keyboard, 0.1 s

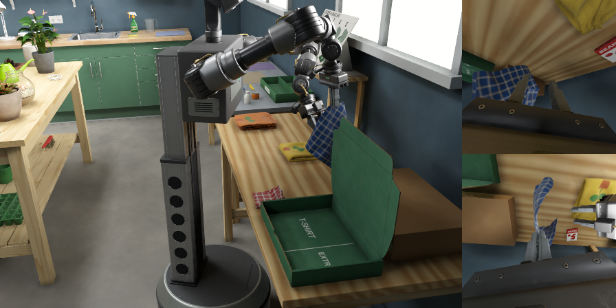R 380 507 1581, 14 99 2, -45 4 89, 2. L 368 667 1719, 39 78 -49, 79 -1 61, 41. Base. Camera 1658, -1 41 91, 100 2 0

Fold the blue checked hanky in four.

R> e1 x2 L> s2
